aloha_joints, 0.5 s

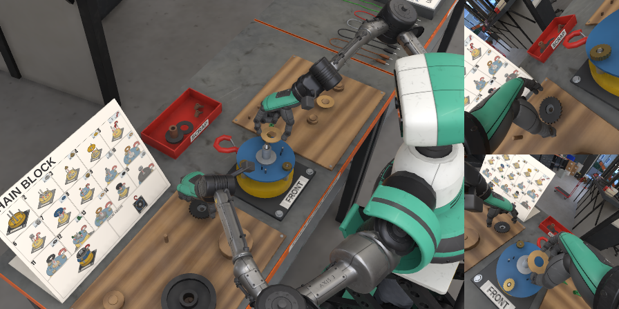R joints 117 35 -87 121 77 -73 80, 430 44 1058, -5 20 -98, 96 27 0, 33, tips 16 13 124, 15 80 125, 6 43 68, -10 41 61, -22 40 55. L joints 119 77 -111 118 77 -52 27, 509 259 941, 0 0 -100, -94 33 0, 87, tips 15 4 125, 24 -98 125, 6 -97 125, -10 -40 66, -22 -39 59. Torso joints 218. Base. Camera 23 837 2048, 35 -53 -77, -83 -56 0
[2.076, 1.336, -1.941, 2.063, 1.349, -0.913, 0.472, 0.91, 0.015, 0.004, 0.125, 0.024, -0.098, 0.125, 0.006, -0.097, 0.125, -0.010, -0.040, 0.066, -0.022, -0.039, 0.059, 2.049, 0.604, -1.524, 2.107, 1.339, -1.265, 1.396, 0.35, 0.016, 0.013, 0.124, 0.015, 0.080, 0.125, 0.006, 0.043, 0.068, -0.010, 0.041, 0.061, -0.022, 0.040, 0.055, 0.218, 0.000, 0.000, 0.000]

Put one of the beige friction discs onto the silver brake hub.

[2.076, 1.338, -1.941, 2.063, 1.350, -0.912, 0.470, 0.91, 0.015, 0.004, 0.125, 0.024, -0.098, 0.125, 0.006, -0.098, 0.125, -0.010, -0.040, 0.066, -0.021, -0.039, 0.059, 2.020, 0.541, -1.573, 2.095, 1.258, -1.234, 1.462, 0.19, 0.016, 0.018, 0.124, 0.015, 0.075, 0.125, 0.006, 0.043, 0.068, -0.010, 0.041, 0.061, -0.021, 0.040, 0.055, 0.217, 0.000, 0.000, 0.000]
